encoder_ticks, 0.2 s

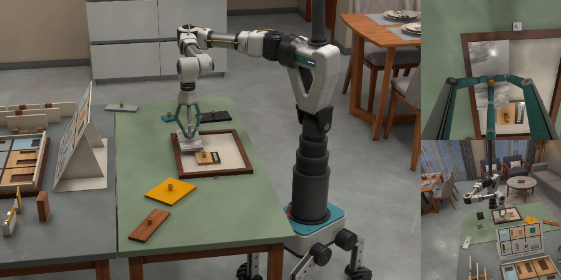R joints 98 62 -93 130 89 -88 -49, 491 -238 46, 0 0 -100, -46 89 0, 10, tips 0 -11 199, 10 6 199, -10 6 199. Torso joints 267. Base. Camera 1817 1578 1121, -56 -71 -44, -78 62 -1
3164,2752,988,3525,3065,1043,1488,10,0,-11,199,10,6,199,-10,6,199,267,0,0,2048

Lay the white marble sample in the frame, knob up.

3161,2750,988,3515,3074,1042,1485,0,0,-5,197,2,0,196,-2,2,196,267,0,0,2048
